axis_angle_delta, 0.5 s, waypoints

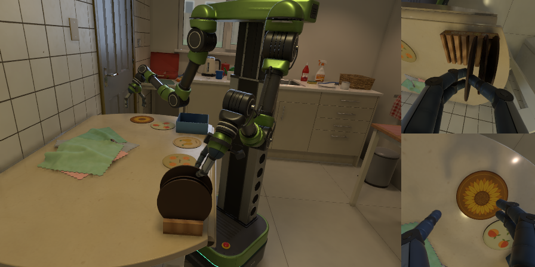R 187 -716 882, 0 0 -100, -97 23 0, 100, tips 0 -59 145, 12 58 146, -12 58 146. L 578 285 962, 17 -41 -90, 77 62 -13, 0, tips 0 7 144, 12 -7 146, -12 -8 146. Base. Camera 1061 729 1342, -68 -64 -36, -70 71 6

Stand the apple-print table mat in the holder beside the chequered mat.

right position: 0.0 0.0 0.0; gripper: 10.0; thumb: 0.0 -0.1 0.0; index: 0.0 0.0 0.0; middle: 0.0 0.0 0.0
left position: -0.2 -0.2 -0.8; rotation: 0.83 -0.56 0.01 1.1; thumb: 0.0 -2.5 -1.5; index: 0.0 2.5 -1.5; middle: 0.0 2.5 -1.5
base: 0.0 0.0 0.0
